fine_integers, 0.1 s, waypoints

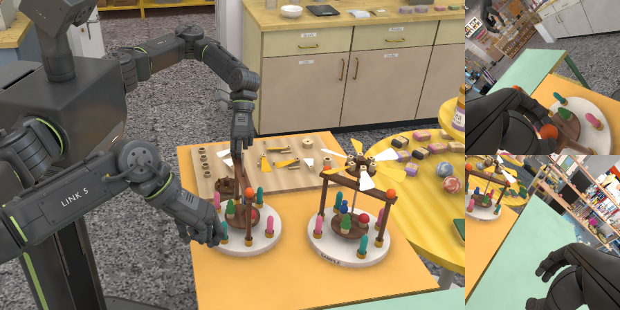R 454 -251 334, 0 0 -100, 99 17 0, 30, tips 12 18 104, 20 61 105, 6 60 105, -8 34 55, -18 33 50. L 403 221 211, 0 0 -100, -18 98 0, 15, tips 13 -24 104, 20 -52 105, 5 -52 105, -9 -36 47, -18 -35 43. Base. Camera 668 -802 909, -22 80 -56, 97 26 -1
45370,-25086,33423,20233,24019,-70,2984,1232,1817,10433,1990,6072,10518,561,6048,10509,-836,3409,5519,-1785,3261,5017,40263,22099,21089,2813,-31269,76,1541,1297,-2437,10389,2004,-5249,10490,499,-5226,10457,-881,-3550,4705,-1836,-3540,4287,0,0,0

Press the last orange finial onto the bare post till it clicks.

45423,-25071,33419,20347,23958,23,2939,1236,1804,10434,2001,6021,10501,556,6022,10512,-868,3401,5454,-1729,3274,4964,40211,22292,20489,2857,-31330,25,126,1597,-5337,9189,1804,-3749,9990,399,-3926,9957,-802,-3463,4753,-1803,-3545,4299,-23,23,-5
